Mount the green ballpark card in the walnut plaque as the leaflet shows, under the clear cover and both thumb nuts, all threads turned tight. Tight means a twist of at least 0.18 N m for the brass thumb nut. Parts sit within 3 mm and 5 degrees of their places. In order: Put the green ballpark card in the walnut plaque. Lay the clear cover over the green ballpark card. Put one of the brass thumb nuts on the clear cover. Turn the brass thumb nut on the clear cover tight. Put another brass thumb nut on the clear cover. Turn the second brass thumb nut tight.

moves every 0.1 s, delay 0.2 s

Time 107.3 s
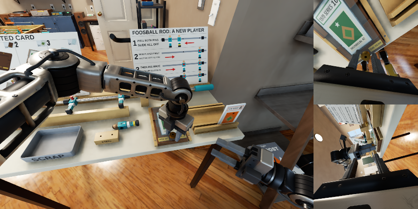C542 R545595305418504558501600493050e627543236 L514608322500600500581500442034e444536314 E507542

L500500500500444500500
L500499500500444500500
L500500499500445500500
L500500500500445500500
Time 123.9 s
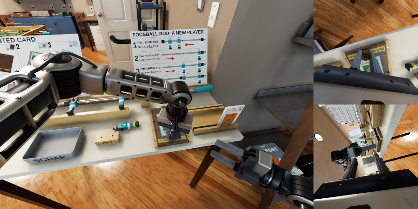C542 R545597305418504558501600494050e627544237 L514611322500600500410500545023e445537314 E507542

L500500500500467500500e499499500
L500500501500448500500
L500500501500445500500
L500500500500444500500
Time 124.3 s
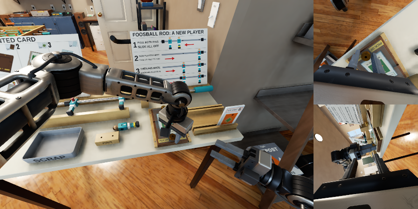C542 R545597305418504558501600494050e627544237 L514611322500600500419500558034e445537314 E507542

L500500500500444500500e499499500
L500500500500444500500
L500500500500445500500
L500500500500445500500
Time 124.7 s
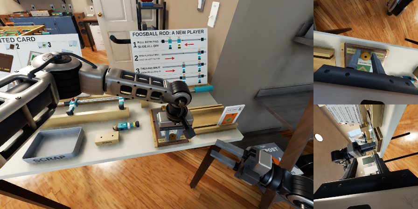C542 R545597305418504558501600494050e627544237 L514611322500600500402500478034e445537314 E507542

L500500500500444500500
L500500500500444500500
L500500500500445500500e500498500
L500500500500445500500
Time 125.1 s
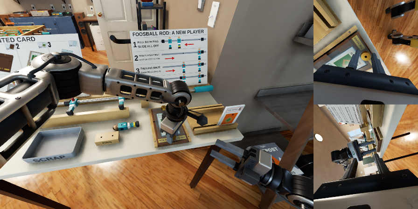C542 R545597305418504558501600494050e627544237 L514611322500600500451500413034e445537314 E507542

L501500500500445500500
L500501500500444500500
L500500500500444500500
L500500499500445500500
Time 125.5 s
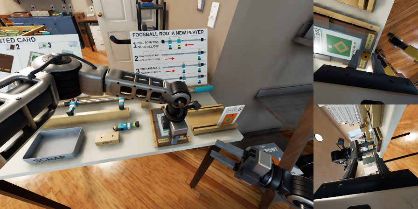C542 R545598305418504558501600493050e627544237 L514611322500600500531500405034e445538314 E507542

L500500500500445500500
L500500500500444500500e500500500
L500500500500444500500
L500500500500445500500
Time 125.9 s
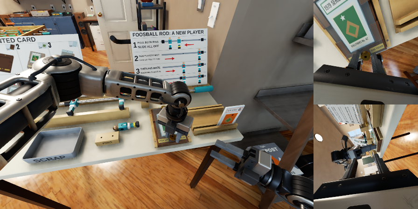C542 R545597305418504558501600493050e627544237 L514611322500600500592500460034e444539314 E507542

L500500500500445500500
L500500500500444500500e500500500
L500500500499448500500
L500500500499468500500
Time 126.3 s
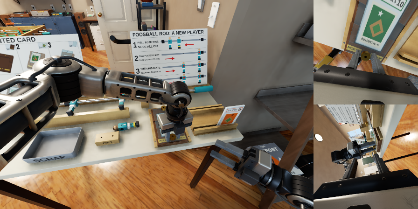C542 R545597305418504558501600493050e627544237 L514611322500600500591500541034e444539314 E507542

L500500500500489500500
hold
L500500500500500500479
hold
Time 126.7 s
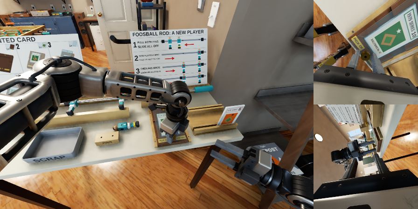C542 R545597305418504558501600494050e627544237 L514611322500600500560500580034e444539314 E507542

hold
hold
L500500500500504500500
L500500500500524500500
L500500500500544500500
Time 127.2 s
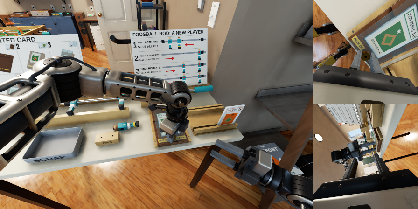C542 R545597305418504558501600494050e627544237 L514611322500600500560500580024e444539314 E507542

L500500500500553500500
L500500500500555500500
L500500500500556500500
L500500500500556500500
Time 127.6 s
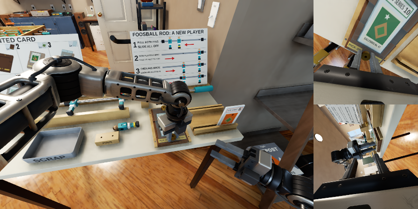C542 R545597305418504558501600493050e627544237 L514611322500600500593500537024e444539314 E507542

L500500500500556500500
L500500500500555500500
L500500500500555500500
L500500500500556500500
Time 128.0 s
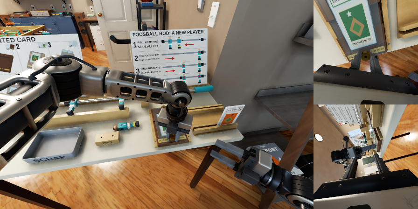C542 R545597305418504558501600493050e627544237 L514611322500600500589500455024e445538314 E507542

L500501500500556500500e500496500
L500501500500555500500
L500501500500555500500
L500501500500556500500
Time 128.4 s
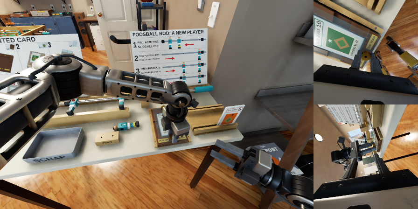C542 R545597305418504558501600494050e627544237 L514611322500600500527500404024e445538314 E507542

L500501500500556500500
L500501500500556500500
L500501500500555500500
L500501501500555500500
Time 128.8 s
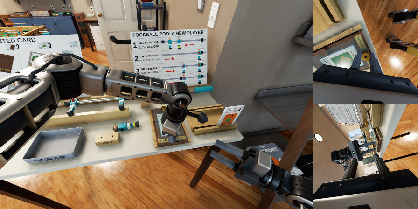C542 R545598305418504558501600493050e627544238 L514612322500600500446500416024e445537314 E507542

L500501501500556500500
L500501501500555500500
L500501501500548500500
L500501501500538500500
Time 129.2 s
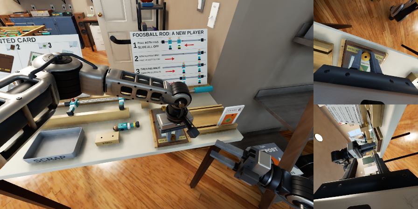C542 R545598305418504558501600494050e627544238 L514612322500600500401500483023e445537315 E507542

L500501501500522500500
hold
hold
hold
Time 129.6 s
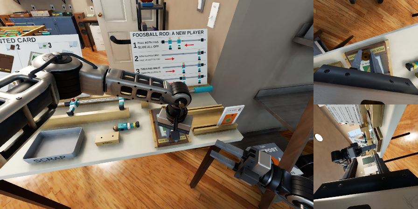C542 R545598305418504558501600494050e627544238 L514612322500600500407500538023e445537314 E507542

L501501501500518500500
L501501501500532500500
L501501501500524500500
L501501501500509500517
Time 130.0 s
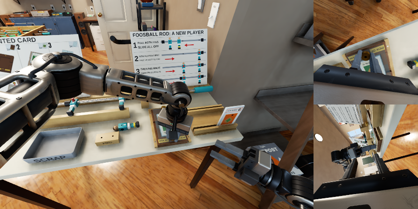C542 R545598305418504558501600494050e627544238 L514612322500600500412500548023e445537315 E507542

hold
hold
L500501500
L500499500
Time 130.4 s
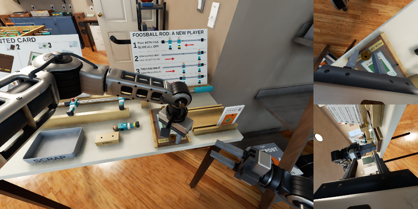C542 R545598305418504558501600494050e627544238 L514612322500600500424500566041e445537314 E507542

L500487500
L498473500
L490464501
L481462502
L468467504500500500500
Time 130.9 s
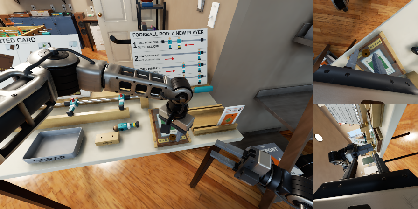C542 R545598305418504558501600493050e626544238 L514606322500600500425500566040e444534315 E507542

L457473504
L452478505
L453481505
L462485504
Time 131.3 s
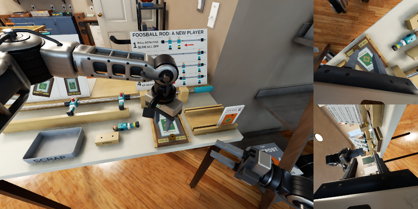C542 R545598305418504558501600494050e626544238 L500591324500600500425500566040e430526313 E507542

L472489503e477493490
L486494502e488493494
L496499500e496497498
hold
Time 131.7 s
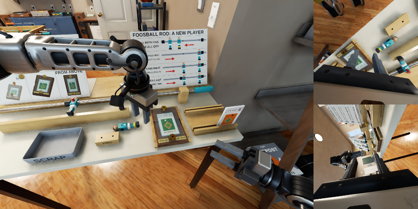C542 R545598305418504558501600494050e627544238 L484585325500600500425500566040e414523308 E508542

L500500500
hold
hold
hold
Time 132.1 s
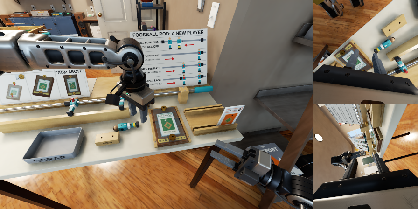C542 R545598305418504558501600494050e627544238 L483584325500600500424500566040e413522307 E507542

hold
hold
hold
hold
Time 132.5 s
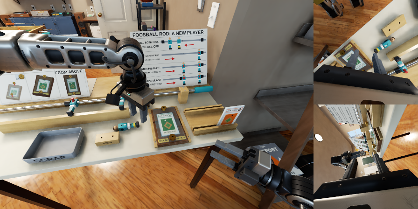C542 R545598305418504558501600493050e627544238 L483584325500600500424500566040e413522307 E507542

done
